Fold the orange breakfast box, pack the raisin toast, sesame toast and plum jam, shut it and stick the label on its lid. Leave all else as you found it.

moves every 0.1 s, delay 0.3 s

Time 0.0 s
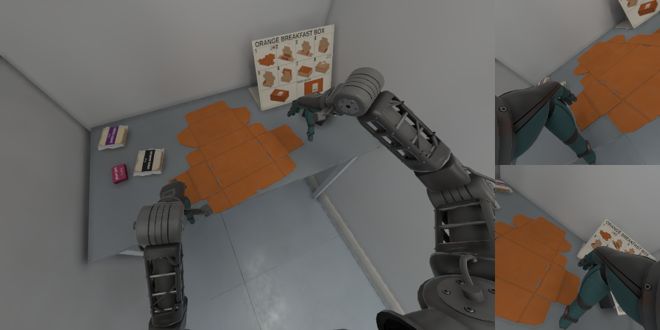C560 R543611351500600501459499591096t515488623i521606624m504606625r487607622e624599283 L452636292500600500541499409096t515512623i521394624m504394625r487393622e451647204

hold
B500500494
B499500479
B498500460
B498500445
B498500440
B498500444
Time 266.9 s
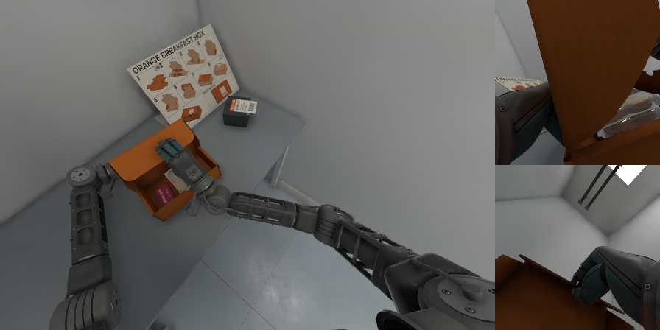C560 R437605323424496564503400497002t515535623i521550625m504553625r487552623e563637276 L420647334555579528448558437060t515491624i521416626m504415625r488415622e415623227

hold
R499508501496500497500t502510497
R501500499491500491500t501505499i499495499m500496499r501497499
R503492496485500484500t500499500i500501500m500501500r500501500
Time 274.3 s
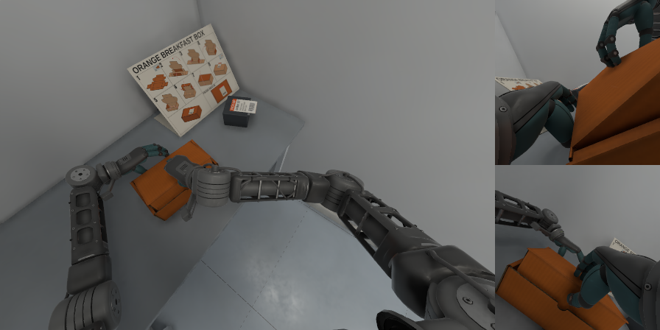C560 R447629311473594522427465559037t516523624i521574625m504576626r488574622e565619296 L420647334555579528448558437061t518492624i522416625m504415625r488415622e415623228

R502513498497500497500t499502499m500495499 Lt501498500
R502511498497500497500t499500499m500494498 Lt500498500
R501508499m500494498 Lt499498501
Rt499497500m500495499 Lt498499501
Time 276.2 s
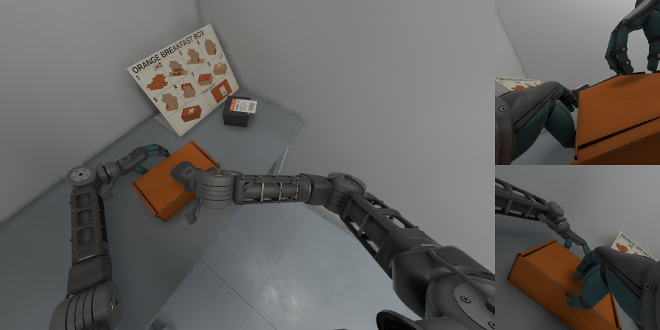C560 R449632309477596518425470559037t515521624i521573625m504573625r488574622e566620295 L420647334555579528448558437060t516491624i521416625m504415625r488415622e415623227

R512488491505499506500t500505500i500496500m500495500r500494500 L495480498500499501500e492499494
R524478486509499511500 L489460496501497501500e487498491
R534483503510499511500i500496500m500495500r500494500e548498497 L486448492500496503500
R535495528509499508500t500503500i500496500m500497500e553490499 L489454488498496506500
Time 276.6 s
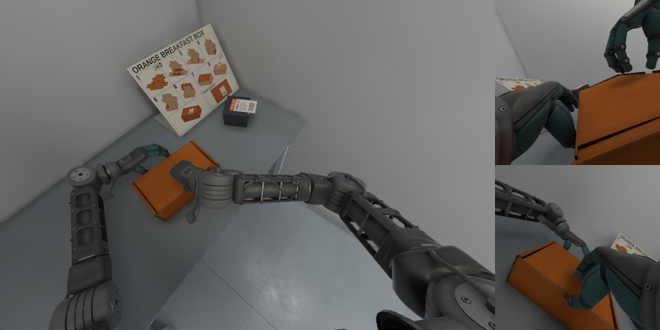C560 R450631308474595520426467558036t515522624i521572625m504572625r488573622e568620295 L419645334554579528448558437060t516491624i521416625m504415625r488415622e414623227

R537501547508499506500i500499500 L494467481495494514500
R536501550507498505500t500509498i500496499m500497499 L499484474492493520500
R537503548507498505500t500503499i500499500m500498499 L503496468490492523500
R537504547507498505500t501509498i499495499m500497499 L503500467490493523500
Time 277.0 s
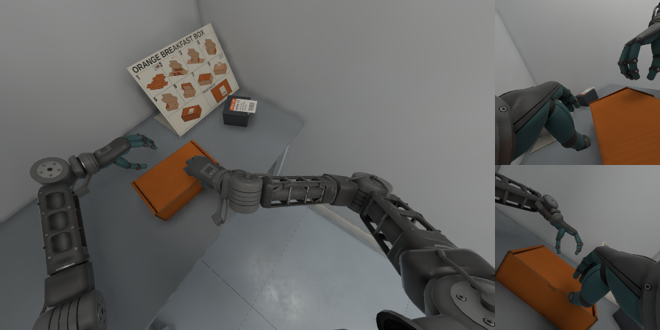C560 R464626316462587532430451552026t515526624i521567625m504567625r488567622e588618294 L414627329544585529447551432060t515491624i521416625m504415625r488415622e407622221

R536503549507498505500t500499500i500501500m500500501 L503500469490493524500
R535502550507498505500t499496502i500501501m500502501 L503500470490493524500
R535502549507499505500t499494502e527483493 L503500470490492524500
R536503548507499505500m500501500 L503501471490493522500
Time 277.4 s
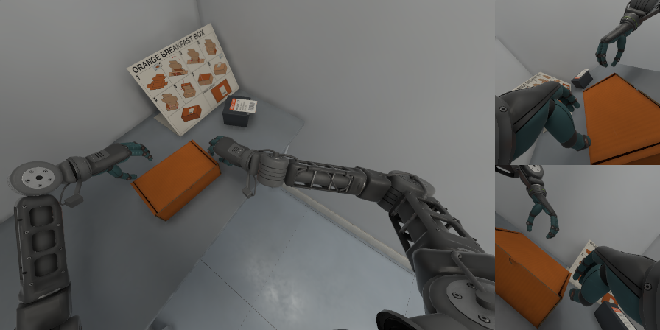C560 R478627336455581538432442544015t516534623i521564624m504564625r488567622e605611291 L414627316511597520443522421060t515491624i521416625m504415625r488415622e400622209

R536503548508498506500 L502500481493495514500
R536503549508498506500t500499500
R535503549507498505500 L500500499500500501500
R535502549507499505500 L500500500500501500500
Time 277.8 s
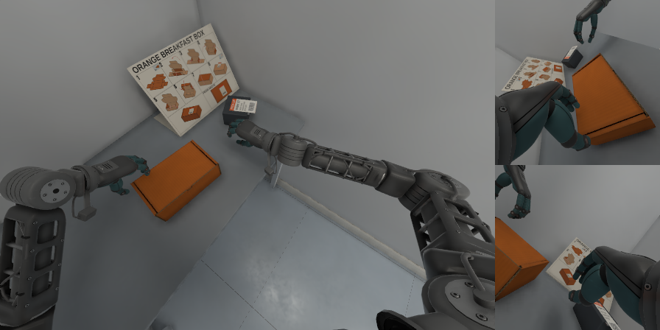C560 R492627356449573545436433536023t515528625i521566626m504566625r488567622e615605288 L414627305481598507448496415060t515491624i521416625m504415625r488415622e395619205

R536502549507499505500
R535503548507498505500
R535503548508498505500
R531506547508498505500
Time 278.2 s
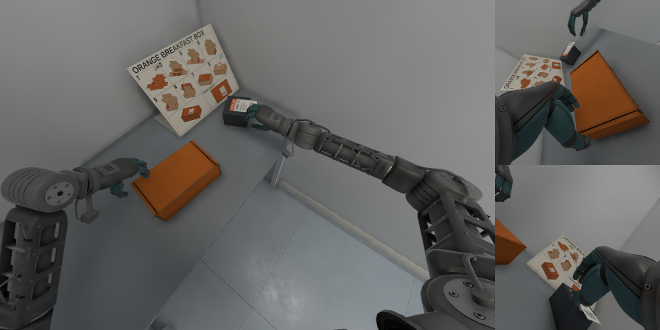C560 R507628375443565551440425528024t515527625i521566626m504566625r488567622e616604287 L414627305480598507448496415060t515491624i521416625m504415625r488415622e395619205

R518518542506499504500
R502528534504499503500
R495524520
R497511508
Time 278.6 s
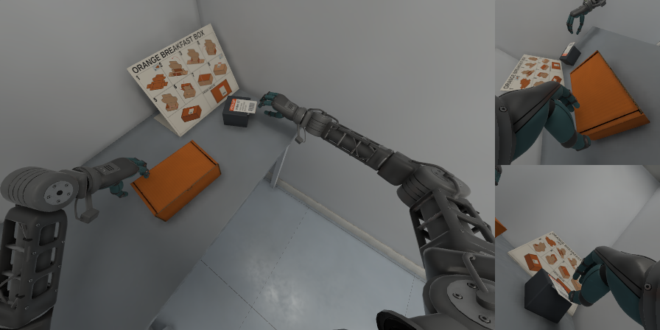C560 R518631394437555555444419518024t515527625i521566626m504566625r488567622e609606292 L414627305480598507448496415060t515491624i521416625m504415625r488415622e394619205

hold
hold
hold
hold
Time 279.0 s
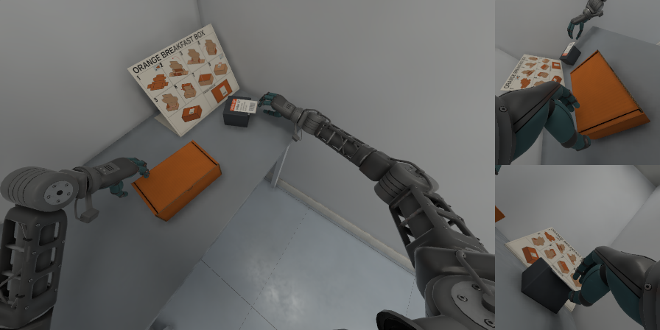C560 R517637400436554555445418517024t515527625i521566626m504566625r488567622e601609295 L414627305480598507448496415060t515491624i521416625m504415625r488415622e395619205

R490503504500501500500
R482506507
R476506509
R479503509
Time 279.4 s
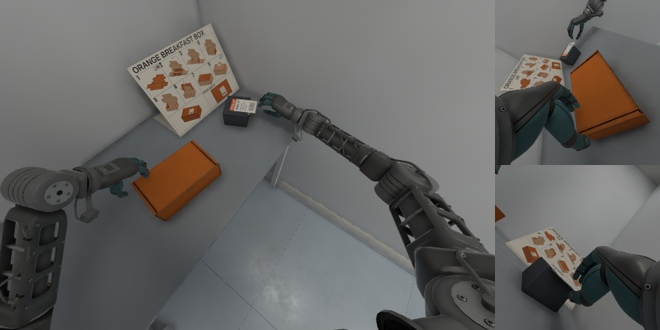C560 R516637400437554556445418517024t515527625i521566626m504566625r488567622e601609295 L414627305480598507448496415060t515491624i521416625m504415625r488415622e395619205

R487501506
hold
R500500500
hold
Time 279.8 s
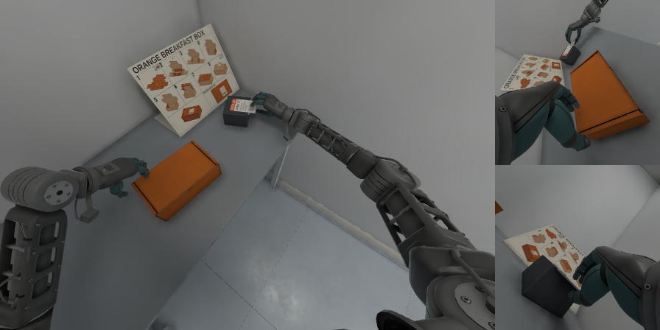C560 R508639403437554556446418517024t515527625i521566626m504566625r488567622e592610298 L413627305480598507448496415060t515491624i521416625m504415625r488415622e395619205

hold
R500500501t500506500i500494500m500495500r500494500
hold
R500500501i500494500m500495500r500494500
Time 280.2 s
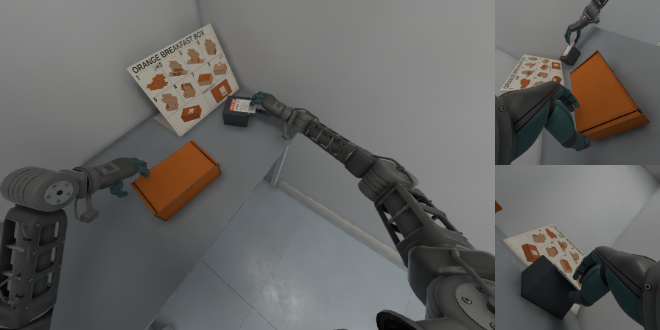C560 R508639403437554556445418517024t515527625i521566626m504566625r488567622e592610298 L414627305480598507448496415060t515491624i521416625m504415625r488415622e395619205

Rt500505500i500494500m500494500r500494500
Rt500505500i500494500m500495500r500494500
Rt500505500i500493500m500494500r500494499
Rt500505500i500496500m500494500r500494499
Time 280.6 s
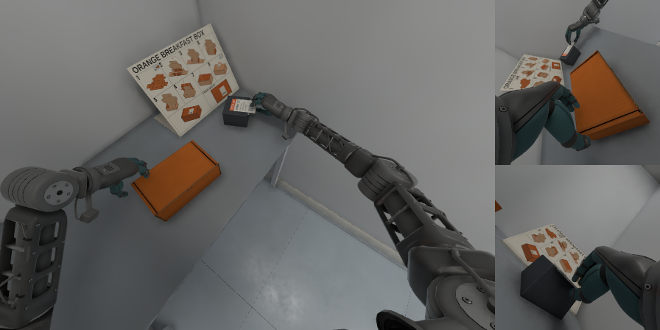C560 R508639404437554556445418517011t515534625i521559626m504560626r488560622e592610298 L414627305480598507448496415060t515491624i521416625m504415625r488415622e395619205

Rt500506500i500499499m500494500r500495500
Rt500503499i500496498m500499499r500494500
Rt501510496i499490497m500498498r500495500
Rt502518493i499486496m501496497
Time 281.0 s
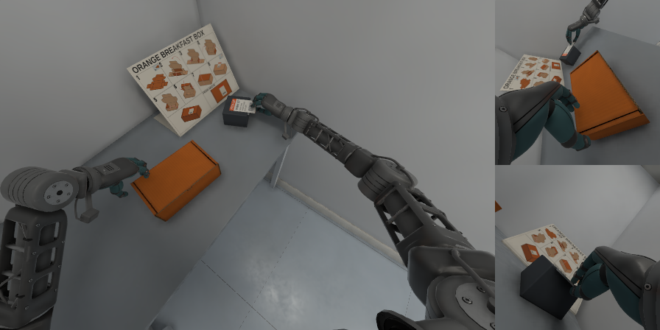C560 R508639404437554556445418517003t515537626i521557627m504553626r488552622e592610298 L414627305480598507448496415060t515491624i521416625m504415625r488415622e395619205

R500499500t502522491i498483494m501494497
R500496500
R500493499499500499500
R502488500m500494497r501497498
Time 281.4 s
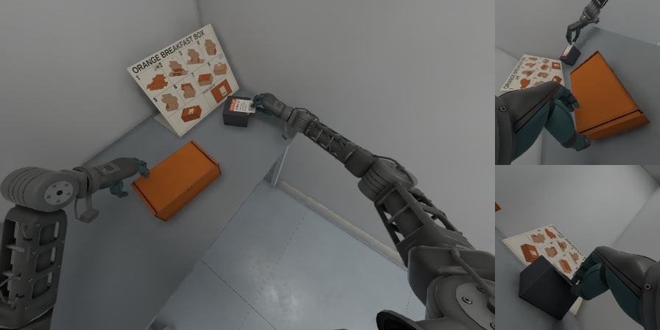C560 R508638404437553556446418517000t515540624i521555626m504553625r488547622e592610298 L414627305480598507448496415060t515491624i521416625m504415625r488415622e395619205

R506479498t503518493i501486494r501496498
R512470496i501486494m500494497r500498499
R514464493t503511496i501490496m500495498r499500500
R515461493t502511496r500501500
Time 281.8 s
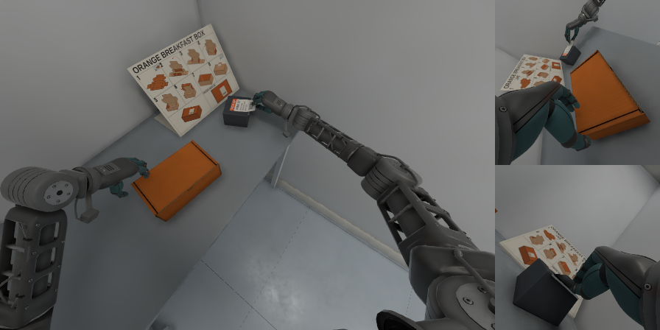C560 R509633403437554556445418518000t514542623i520552626m504552625r488546621e595607298 L413627305480598507448496415060t515491624i521416625m504415625r488415622e395619205

R514460493
R514460494
R512469495
hold
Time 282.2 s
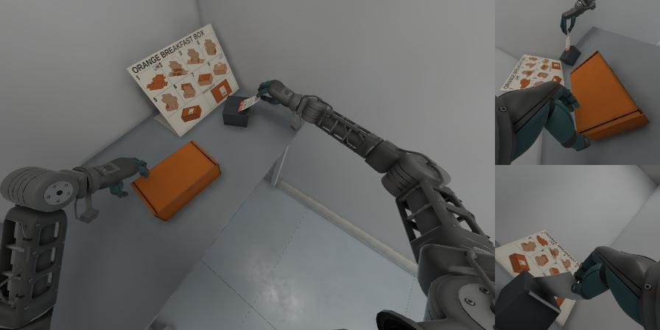C560 R515618401437554556445418518000t515542624i522552626m504553625r488546620e606600297 L414627305480598507448496415060t515491624i521416625m504415625r488415622e395619205

R501497499
hold
hold
R484499483501505500500
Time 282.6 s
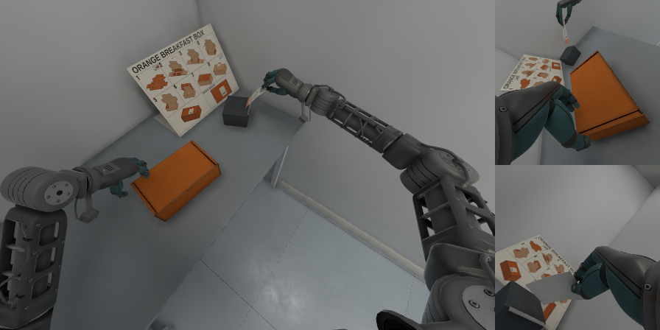C560 R518610399437554556445418518000t515542624i522552626m504553625r488546620e611595296 L414627305480598507448496415060t515491624i521416625m504415625r488415622e395619205

R468498464502509499500
R457500451503511499500t502512495m501494497r500501500
R458499452503511498500t502511496
R459498454503511499500
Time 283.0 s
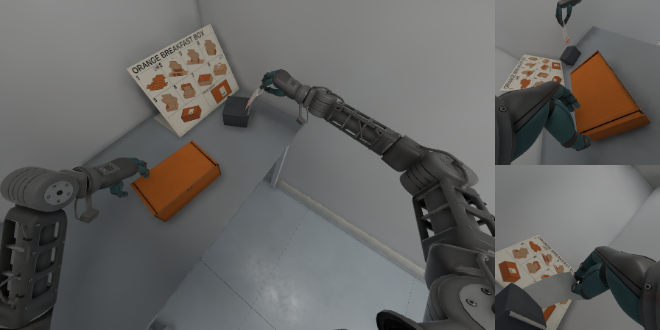C560 R512610393441554560446418520000t515542624i522552626m504553625r488546620e612600293 L414627305481598507448496415060t515491624i521416625m504415625r488415622e394619204

R460496455503511499500m500495497e472547481
R460499455503512499500
R459498455503512499500
R458498455502511499500t502512495r500501500
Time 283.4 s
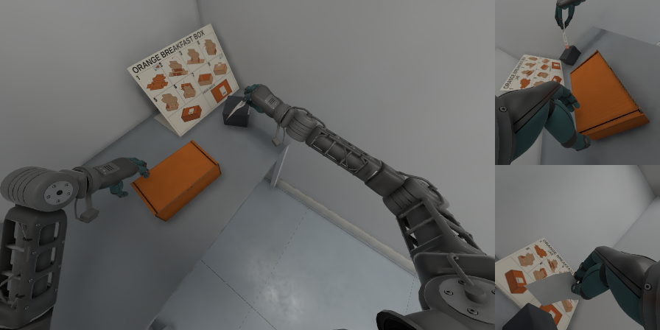C560 R496609375452552570448418525000t515541624i522552626m504552625r488547620e605619284 L414627305480598507448496415060t515491624i521416625m504415625r488415622e395619205

R458497455502511499500t502511496e450533479
R459498454503511498500e448528478
R459499454503511498500e445525475
R459499455503511498500e446519476
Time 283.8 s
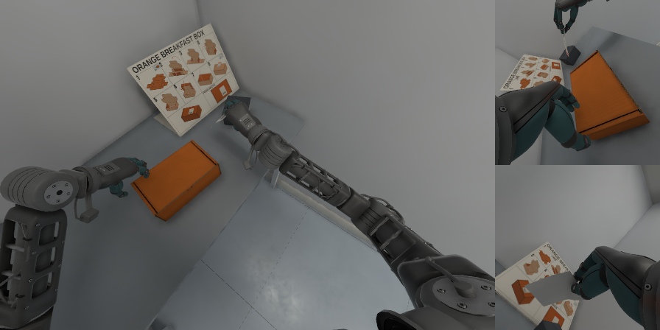C560 R480608357464550579451418530000t515541623i522552626m504552625r488548620e587635276 L414626305480598507448496415060t515491624i521416625m504415625r488415622e395619205

R459498457502510499500e453507489
R460500460502508499500e464495507
R462503464502506499500t502513495i498490496m501494497e471488517
R463506468t502516494i498488495e471491509
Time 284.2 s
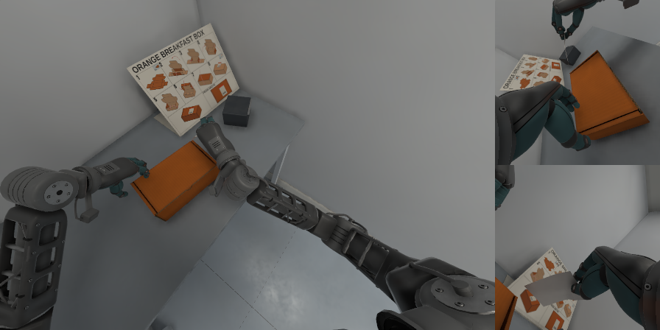C560 R464607339478548585454418535000t515541623i522552626m504552625r488548620e566642268 L413626305480598507448496415060t515491624i521416625m504415625r488415622e395619205

R463508469t502517493i498487494m501493496e468497496
R463510470e468500488
R466509472t502511496i499491496m500495497r500501500e470499487
R478505483
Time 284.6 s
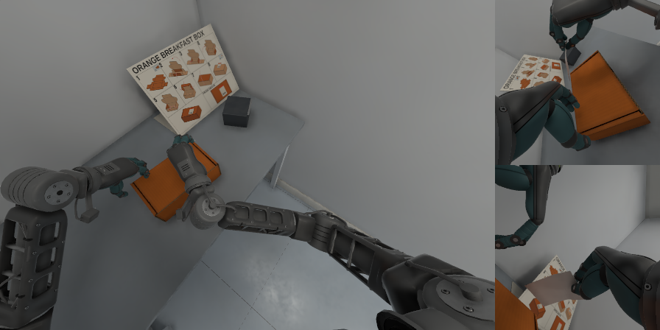C560 R449609326483547587456418536000t515542623i521552626m504552625r488548620e554639271 L414627305480598507448496415060t515491624i521416625m504415625r488415622e395619205

hold
R500500500
hold
R500500500
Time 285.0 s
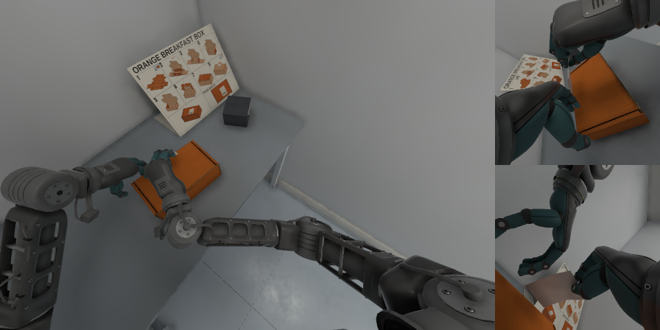C560 R439612318483547587456418536000t515542623i520552625m504552624r488549620e546639267 L413627305480598507448496415060t515491624i521416625m504415625r488415622e395619205

R500503500
R500509500
R501514499
R503516498
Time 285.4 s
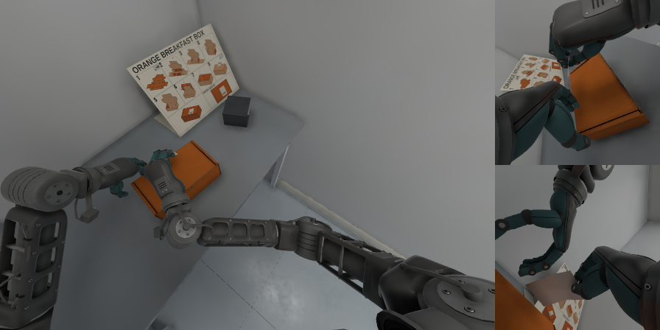C560 R439612318483547587456418536000t515542623i520552625m504552624r488549620e546639267 L414627305480598507448496415060t515491624i521416625m504415625r488415622e395619205

R505517495
R508518492
R509518491 L505501506499500500500
R509520492 L513503517496499501500
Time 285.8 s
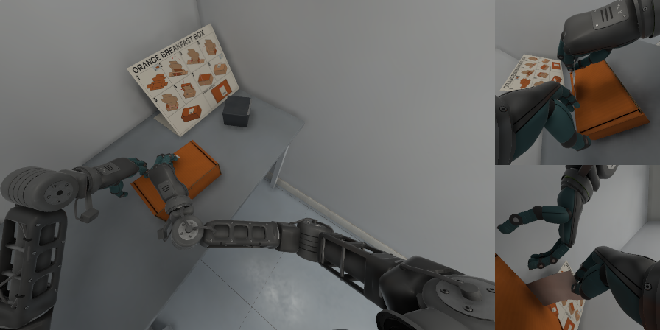C560 R440618317483547587455418536000t515542623i520552625m504552624r488549620e548640266 L414627305480598507448496415060t515491624i521416625m504415625r488415622e395619205

R507520494 L521505527494499501500
R505519496 L523505531494499501500
R503517497e505502499 L519506526495499501500
R502516498e504501500 L513508517497500501500
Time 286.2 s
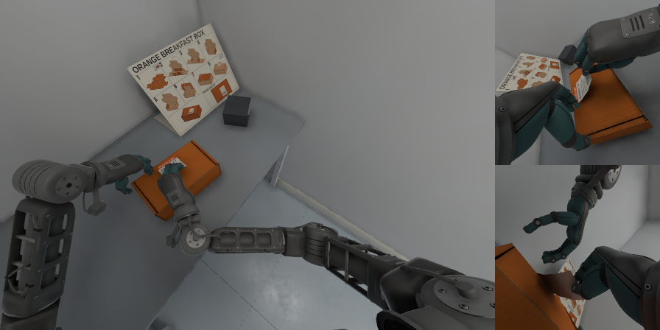C560 R444626314483547587455418536000t515542623i520552625m504552624r488549620e553643263 L418628310480598502449491415060t515491624i521416625m504415625r488415622e397618212

R501511499e502500500 L508511510
R500506500e500500499 L505512505500500500500
Re499500500 L503512503
R500500500t501510496r500501500 L503511503
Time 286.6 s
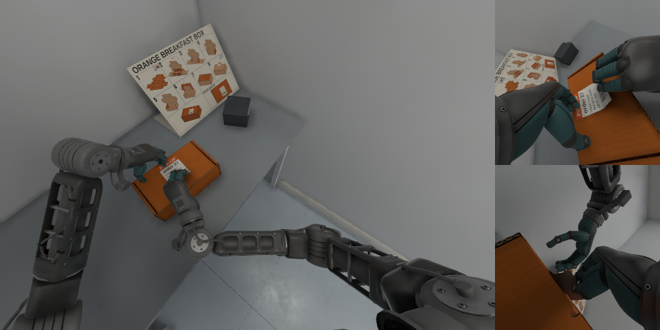C560 R445632313483547587455418536000t515542623i520552625m504552624r488549620e555643263 L424631318479598497449486415060t515491624i521416625m504415625r488415622e402617221

L502509503
hold
L500507499i500496500
Li500494501
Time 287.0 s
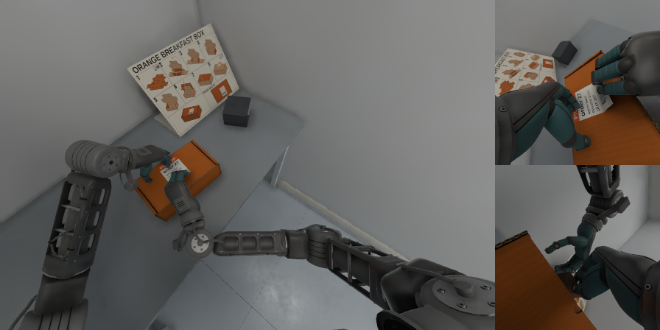C560 R444632313483547587455418536000t515541623i520552625m504552624r488550620e555643263 L425634320479598498449487415058t515491624i521419625m504415625r488415622e403618221

Li500493501
Li500492501
Li501491501
R501500499 Li501490500
R502500499
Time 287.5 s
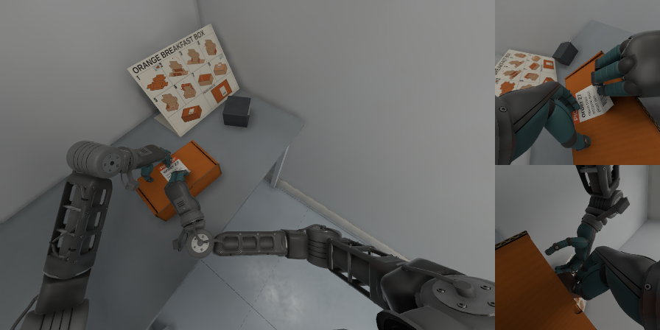C560 R444632313483547587455418536000t515541623i520552625m504552624r488550620e555643263 L426634320479598499449488415058t515491624i521420625m504415625r488415622e403618221

Li501489500
Rt501512496i500490496r500501500 Li500488500
Rt501514495i500489496m500494497
Rt501516494i499488495 Li500487500
Rt501513495i499490496m500495497
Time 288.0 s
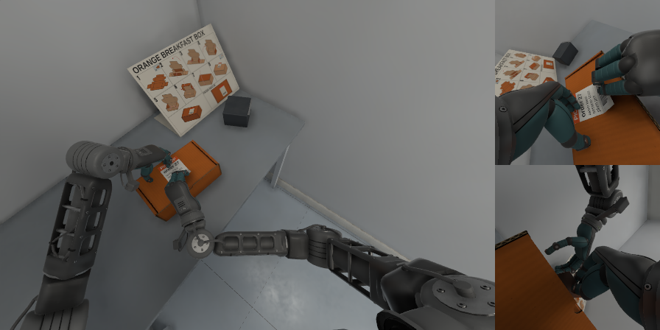C560 R445632313483547587455418536000t515541623i521552625m504552624r488550620e555643263 L425634320479598499449488415058t515491624i521419625m504415625r488415622e403618221

R500499500t500504499i499497499m501498500 Li501486500
R500498499t500499500i500501500m500501500r500501500 Li501485500
R503497496t500496500i500503500m500503500r500503500
R508496492t500495500i500506500m500505500r500505500 Li501485499
R512496488t499483499i500519500m500515500r500515501
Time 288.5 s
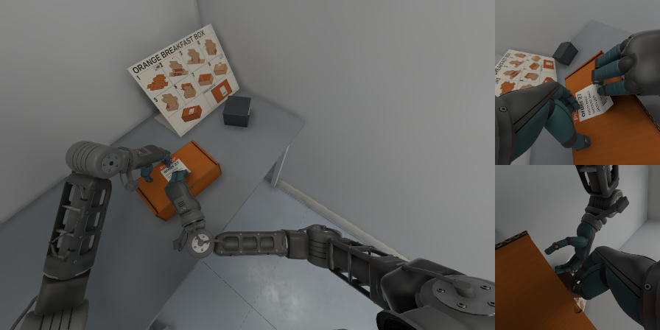C560 R445632313483547587456418536000t515541624i522552626m504552625r488551620e555643263 L425634319479598499449488415058t515491624i521419625m504415625r488415622e403618221

R513496486t498477499i500519500m500520501r500520501 Li500489499
R513496485t497478498i500516500 Li499494500
R512497486498500500500t497482498r499510500 Li499499500
R510501489493496499500t496485498r499505500 Li498504501
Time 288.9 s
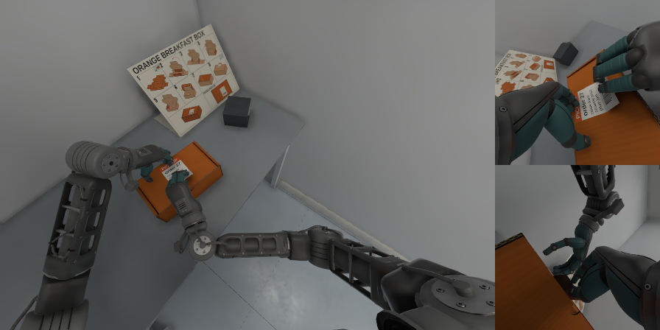C560 R447631311483547587456418536021t518527625i522564626m504563625r488561621e558644261 L426634320480598499449489415064t515491624i522408625m504415625r488415622e403618221

R508504492487491498500t495487499 Li498506501
R505506496483488498500e516499506 Li498507501
R503507499482487498500t496488500e515497510 Li498509501
R502509500481487498500e514495513 Li498510500
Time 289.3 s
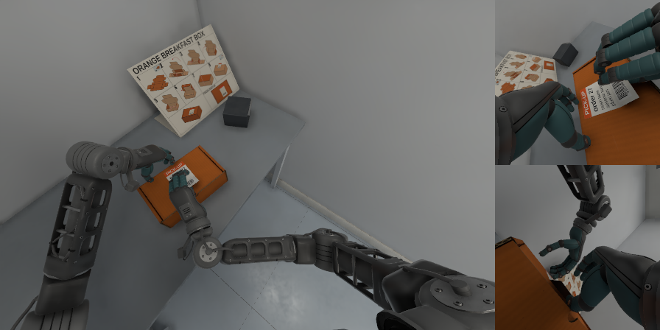C560 R450630307480551583454420538043t516517622i522575626m504575626r487575621e562645260 L426634320480598500448489415065t515491624i522406625m504415625r488415622e404618220

R501510502481487498500t498487501 Li498511500
R500511503481487498500 Li498513500
R499513504481487498500t501485502 Li499513500
R499516504482487499500t502483503 Li500513500
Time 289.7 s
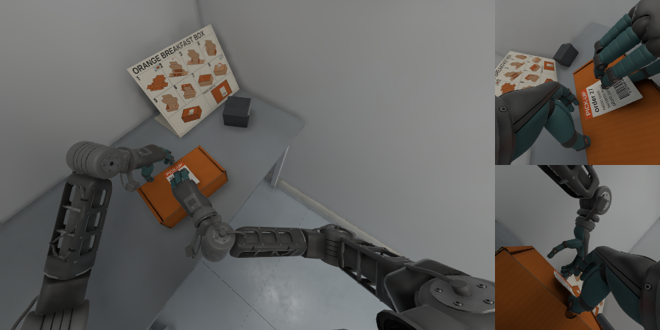C560 R450631307467570564446431548040t513520621i522575626m504575626r487576621e567643265 L426634320480598500448490415064t515491624i521408625m504415625r488415622e404618221

R499519504485489499500 Li500513500
R499523502490494499500t504481503 Li501512500
R499527500t504478503 Li501510501
R499526499t504475503
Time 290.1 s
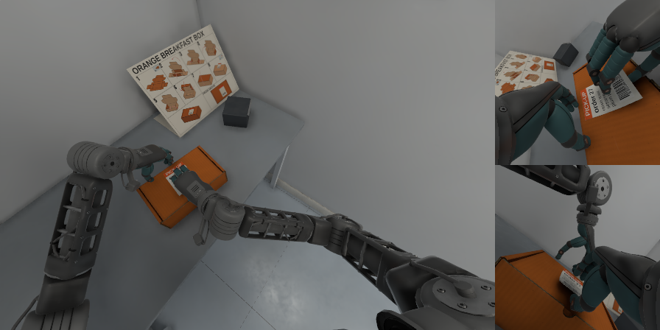C560 R449632308459582539436443552036t512524621i522575626m504575626r487576621e571640272 L426634320480598500449489415061t515491624i519414625m504415625r488415622e403618220

Rt504471504 Li501507501
Rt503466504
Rt501463504 Li501506500
Rt499460504 Li501506500
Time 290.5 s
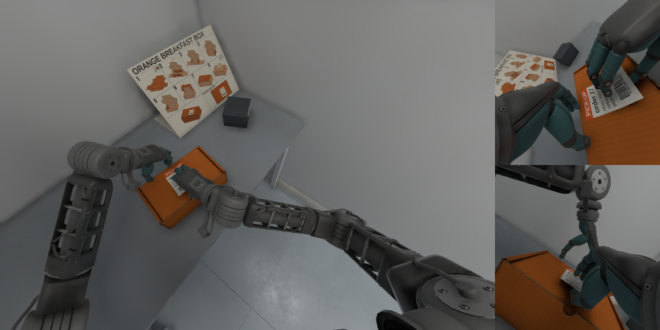C560 R449634308457584533434446552028t516532620i522575626m504575626r487576621e571639273 L426634320480598500449489415059t515491624i520418626m504415625r488415622e403618220

R501522498t496458503 Li501505500
Rt495456501
R500519499t494454500
R497511500499502495500t493453499 Li501504499
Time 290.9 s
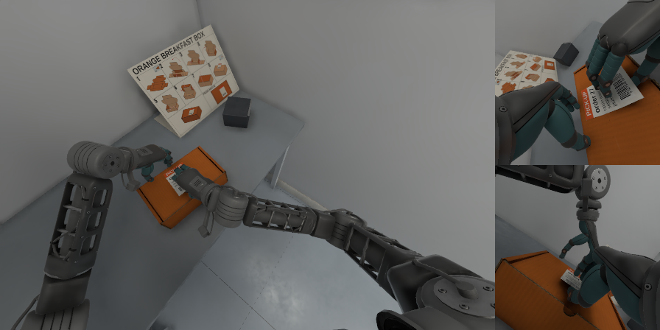C560 R449634308456584533435445552028t521532621i522575626m504575626r487576621e572639273 L426634320480598500449489415059t515491624i521418626m504415625r488415622e404618220

R495504501498502494500t492455499
R495499501497502494500t492460498
R497500501495502491500t493467497 Li500504500
R498505501491501487500t494476496
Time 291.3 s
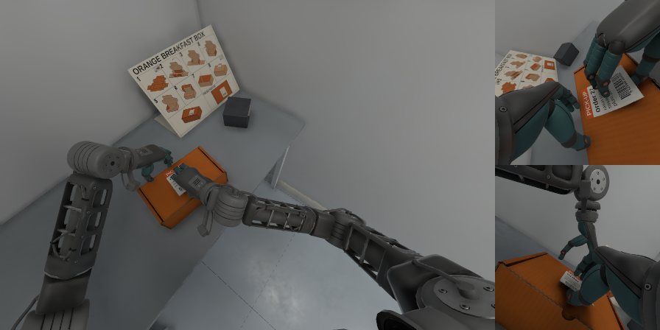C560 R448632309458585532434447554036t520523624i522575626m504575626r487576621e568639274 L426634320480598500449489415059t515491624i522417625m504415625r488415622e404618220

R498508501488500484500t496486497e478482521
R498509502487500483500t497494498e480475528
R499508502488500484500t499501499e480476523 Li500505501
R499506502488500486500t500508499e479482514
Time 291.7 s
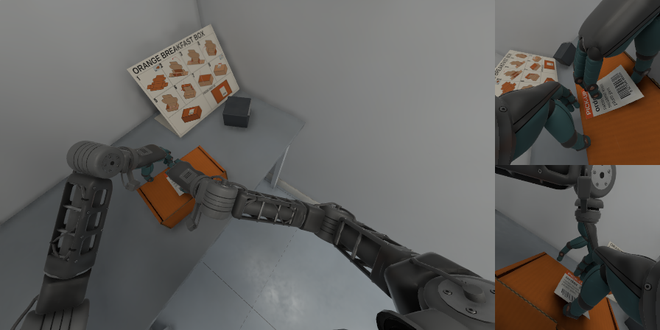C560 R446630310470592524429461559060t513500624i522575626m504575626r487576621e559634280 L426634320480598499449489415060t515491624i521416625m504415625r488415622e404618221

R498505500489500487500t502516501
R498505500491500489500t503517502
R499506500492500490500t502513502
R499506500492500491500e487489505 Li501504500
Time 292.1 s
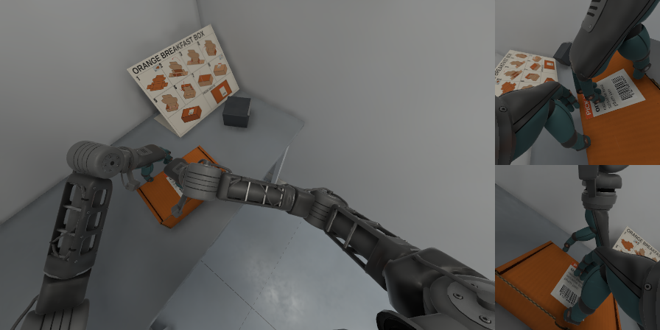C560 R446633310490599508424488564058t512502623i522575626m504575626r487576621e551626287 L426634320480598500449489415060t515491624i521416625m504415625r488415622e403618221

R500507500494500492500i499500500e491489507
Rm501501500
Ri499501500
hold
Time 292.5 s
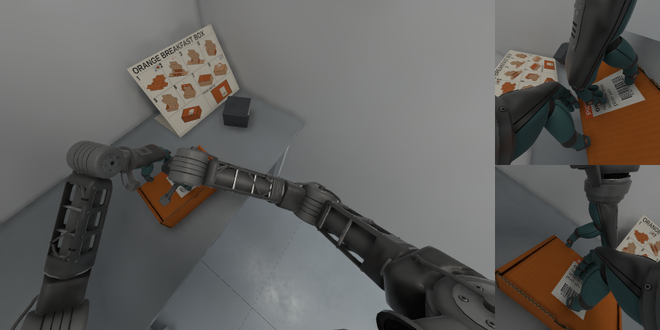C560 R445634311503600497423505564042t515517625i521575625m504574625r487576621e545622289 L426634320480598499449489415060t515491624i521416625m504415625r488415622e404618221

R503509498499500498500m500502500
Ri500502500 Li500503501
hold
R503508498500501499500i500502501
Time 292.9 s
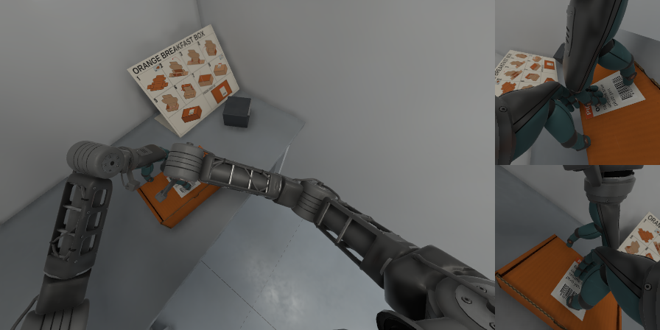C560 R445634311505600496423506564042t515518625i521574625m504575625r487576621e545621290 L426634320480598500449489415060t515491624i521416625m504415625r488415622e404618221

R504508498503501503500
R504507498507500508500 L499506496
R505506498510500511500m499501501 L499499496i500503500
R504504499510501511500i499503501 L499491497
R502505499506500507500t500501499i500501500 L499483498
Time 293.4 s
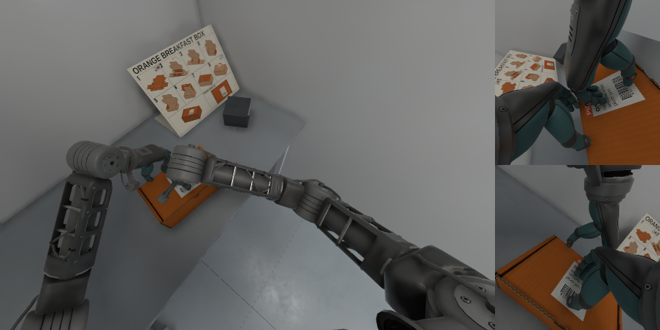C560 R445634311499600500423499564042t515518625i521574625m504576625r487576621e548623289 L426634320480598499449489415060t515491624i521416626m504415625r488415622e404618221

R501506500503500503500i500499500m500499500 L500479500499500501500i500498499
L500485500
Rt499501500 Li500497500
hold
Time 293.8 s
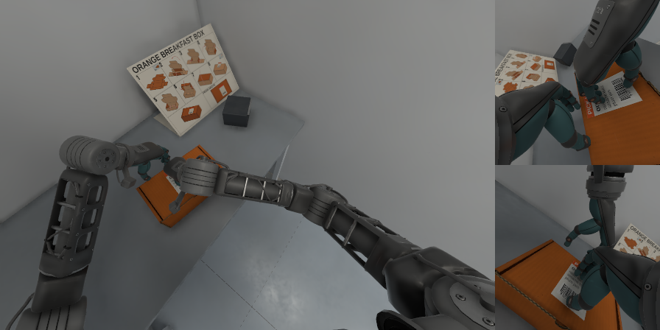C560 R446633311489599509424486564044t516517624i521576626m503576626r487576621e553626288 L425628319479598498449487415058t515491624i521419626m504415625r488415622e403616223

Rt499502501 Li500499500
hold
R501500501t499488501i500512500m500512500r500512500 L493494491503497496500
R501488501t499483500i500514500m500514500r500514500 L479484475508493490500
R509475505502500502500t499481499 L467475460511490485500
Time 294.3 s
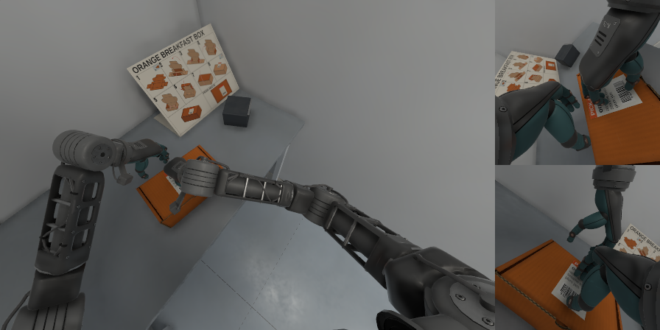C560 R446633311489599509424486564042t515518624i521576626m504576626r487576621e553626288 L425627319478598497449486415060t515491624i521416625m504415625r488415622e403615224

R522467512503499504500t500493499 L463472455512489484500
R537469521504499505500t501500500 L465472456513488483500e489514445
R547472527505499506500t501503500 L467473458513488483500e495515446
R549473527506499507500t500503500 L473479466510490487500
